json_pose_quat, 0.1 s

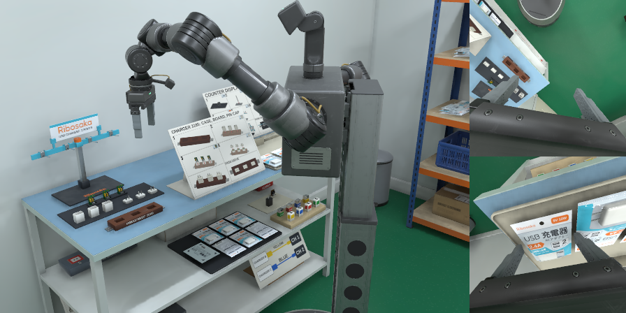R 26 -847 834, 33 -25 -91, 61 79 1, 100. L 545 203 1232, 0 0 -100, 0 100 0, 110. Base. Camera 43 1549 1703, 16 -91 -38, -99 -16 -2
{"right": {"position": [0.026, -0.847, 0.834], "rotation": [0.203, 0.317, 0.924, -0.065], "gripper": 0.100}, "left": {"position": [0.545, 0.203, 1.232], "rotation": [0.000, 0.000, -1.000, 0.000], "gripper": 0.110}, "base": [0.000, 0.000, 0.000]}

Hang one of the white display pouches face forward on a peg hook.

{"right": {"position": [0.025, -0.845, 0.824], "rotation": [0.203, 0.317, 0.924, -0.066]}, "left": {"position": [0.545, 0.204, 1.232]}}
